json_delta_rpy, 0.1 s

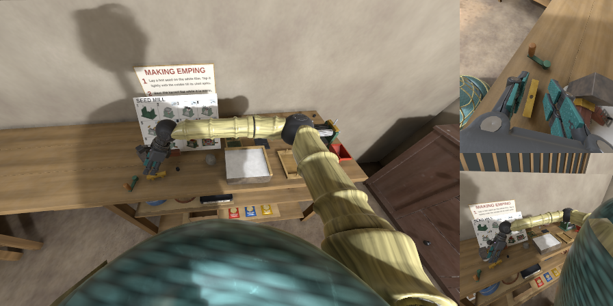R 468 435 93, -26 52 -81, 90 43 -1, 39. Camera 126 12 676, 63 10 -77, 15 -99 0

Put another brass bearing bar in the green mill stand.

{"arm": {"position": {"x": 0.5, "y": 0.9, "z": -0.2}}}
